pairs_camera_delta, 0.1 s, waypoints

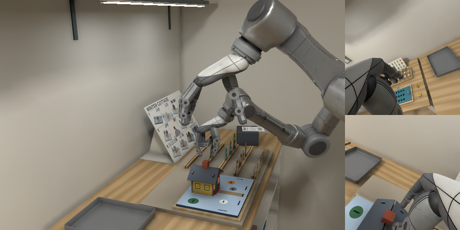R 128 144 1305, -3 100 2, -91 -4 42, 19, tips 15 26 134, 16 76 136, 7 47 80, -11 44 71. L 93 6 769, 4 96 27, 99 0 -14, 104, tips 9 10 133, 25 -112 135, 6 -113 135, -11 -113 131. Base. Camera 1465, -3 -96 -27

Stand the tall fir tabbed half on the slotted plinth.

R: position x=+9 y=-18 z=+45 rotation rx=+0.0 ry=-0.6 rz=+0.3 grip=-7 thumb thumb_x=+1 thumb_y=+6 thumb_z=+0 index index_x=+0 index_y=-6 index_z=+0 middle middle_x=+0 middle_y=+0 middle_z=+0 ring ring_x=+0 ring_y=+0 ring_z=-1 | L: position x=+0 y=+0 z=+0 rotation rx=-0.1 ry=+0.0 rz=+0.1 | base forward=+0 left=+1 turn_left=+0.0
